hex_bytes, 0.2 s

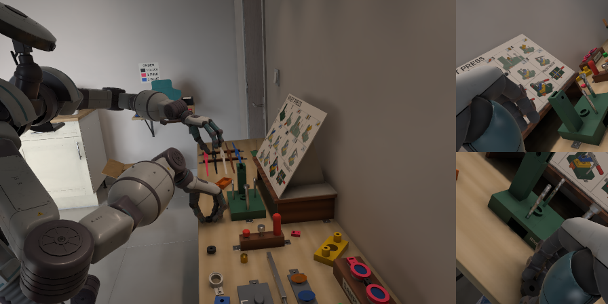R -104 559 998, 0 100 1, 94 0 35, 20, tips 22 39 152, 34 79 154, 9 79 154. L -94 404 1304, 39 87 -30, -70 50 51, 45, tips 21 -26 153, 33 -91 155, 9 -90 154. Base. Camera 580, -2 31 95, 100 6 0

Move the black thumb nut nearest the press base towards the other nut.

8007F8812800800800F667FB80D7FB8008008008008008008008008008008008009F3800800800800800800800800800800800800
